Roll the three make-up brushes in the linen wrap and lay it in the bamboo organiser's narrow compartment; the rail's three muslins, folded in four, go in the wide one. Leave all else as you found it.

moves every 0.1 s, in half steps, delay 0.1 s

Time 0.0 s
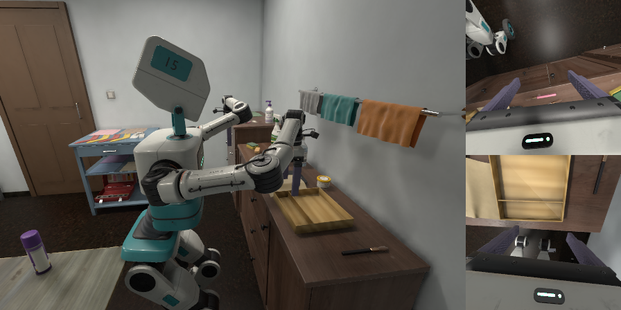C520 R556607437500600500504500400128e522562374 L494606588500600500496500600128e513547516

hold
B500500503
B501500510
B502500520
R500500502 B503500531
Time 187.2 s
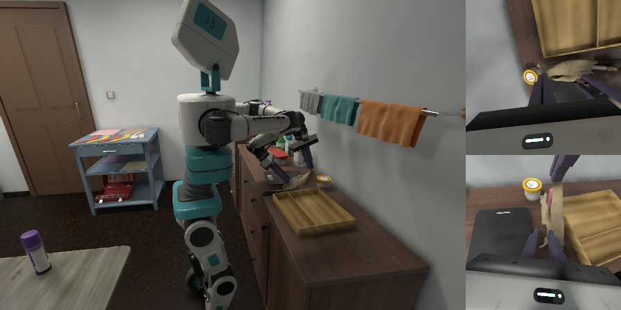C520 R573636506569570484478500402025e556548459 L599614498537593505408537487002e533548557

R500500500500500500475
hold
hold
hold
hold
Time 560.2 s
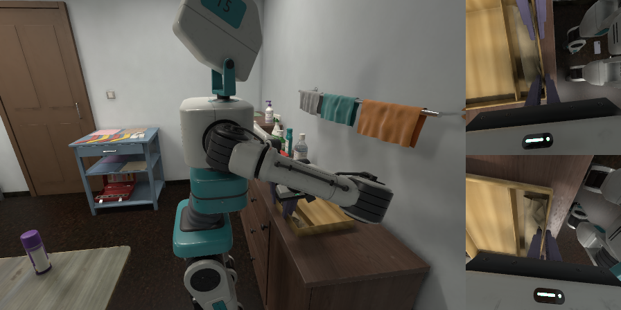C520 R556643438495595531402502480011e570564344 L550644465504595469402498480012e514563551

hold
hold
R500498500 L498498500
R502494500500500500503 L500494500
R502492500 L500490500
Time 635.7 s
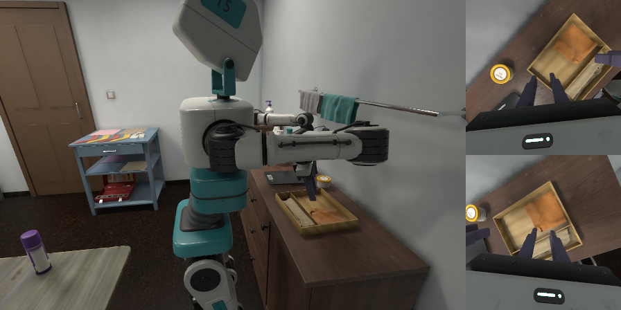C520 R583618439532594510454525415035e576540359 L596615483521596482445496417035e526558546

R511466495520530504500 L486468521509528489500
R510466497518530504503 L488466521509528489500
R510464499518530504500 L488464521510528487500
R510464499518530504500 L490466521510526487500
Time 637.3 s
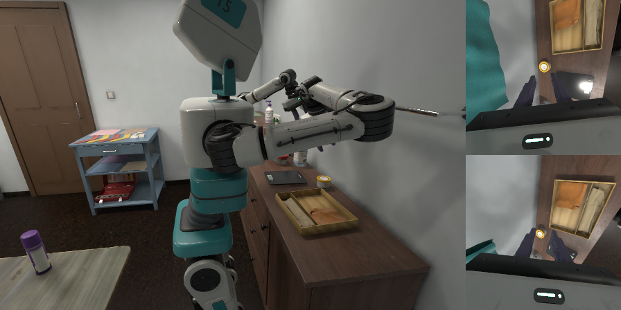C520 R596567455542586529411545495041e573521363 L592562505544590495411542481041e516537553

R519410532507510495500 L511416509505502492500e513458487
R517410528503504494500 L513414508503500492500e513462487
R517410526501502492500 L517414508501498490500e516464484
R517410524501502492500 L523418509501498490500e512456483
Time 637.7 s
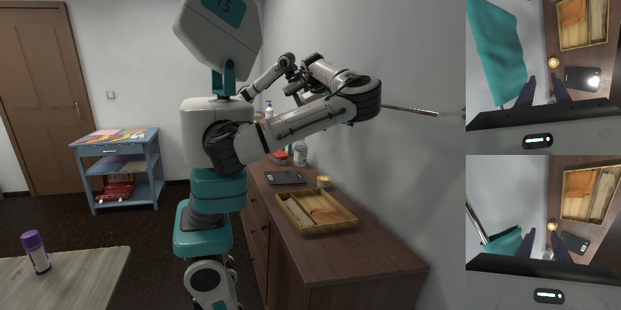C520 R600547462546584529412548503041e569512372 L595543507549587497414548484041e520529550

R526410519501502492500 L529422509501500492500e512450479
R539414514 L539426510501500494500e521456472
R555428512 L553438512502500498500e532458461
R567444510502500502500 L563454513502500502500
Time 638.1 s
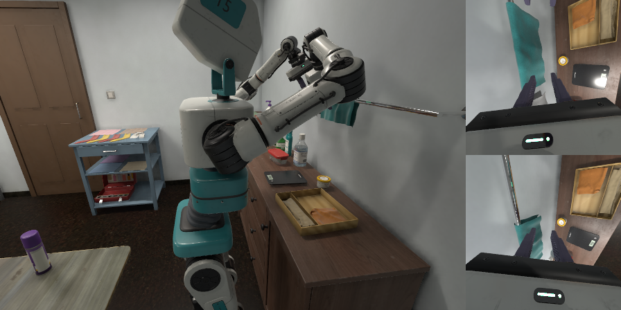C520 R607527466550582529414551504041e563504381 L602526509553585498416552484041e525518543

R560464507 L553470510500500502500
R542478503500498500500 L536482506
R520490502 L518490504
hold
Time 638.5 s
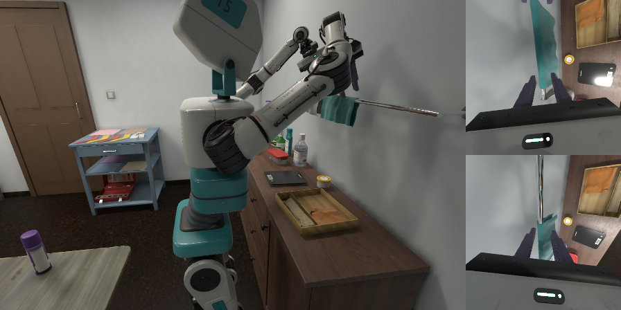C520 R618520467547583529413549503041e560502388 L612519511551586497415550484041e530514537

R502500500
hold
R502502500 L500502500
R504508502 L504508500
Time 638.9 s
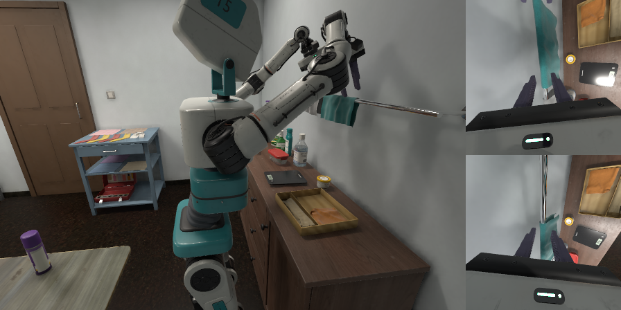C520 R618520467548583529413549503041e561502388 L613519511552585498416551484041e529514537

R509514507500500500497 L510514501500500500497
R513520510 L514520502
R515524512 L516526502
R515524510500502500494 L516528500
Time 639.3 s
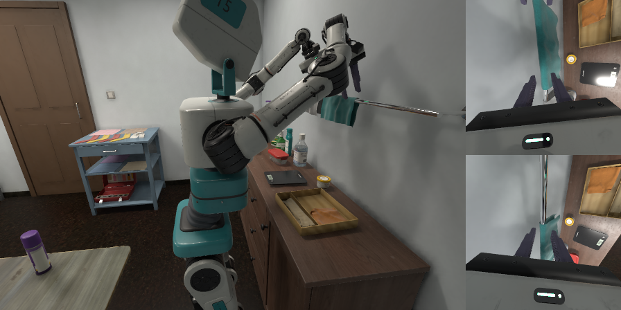C520 R620524469548583529413549503041e561504389 L615523511552585498416551484038e530516538

R515524510500500500496 L516524500500500500496
R511518507 L512518499
R508512505 L508514499
hold
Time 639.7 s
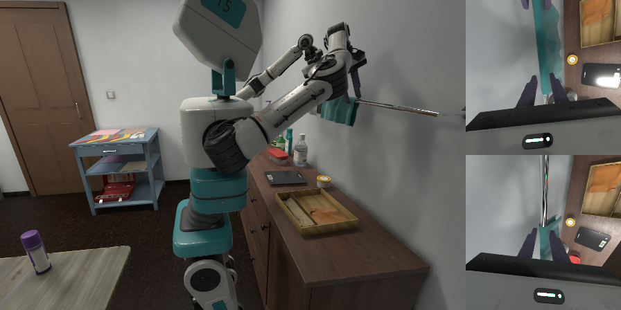C520 R623528471548583529413549503034e562506390 L618528511552585498415551484034e531518538

hold
R500500500500500500466 L500500500500500500466
R500500498 L500500500
hold
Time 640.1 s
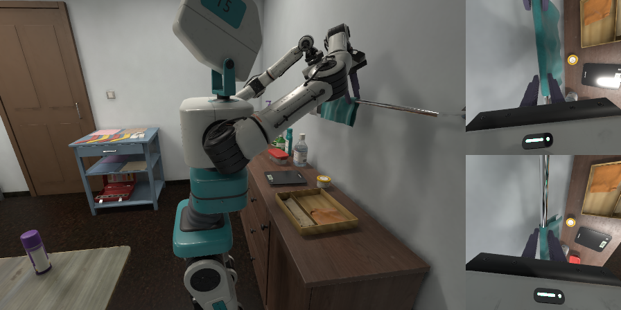C520 R623529471548583529413549502021e562506390 L618528511552586498415551485019e531518538

R500500500502502500500
hold
hold
hold
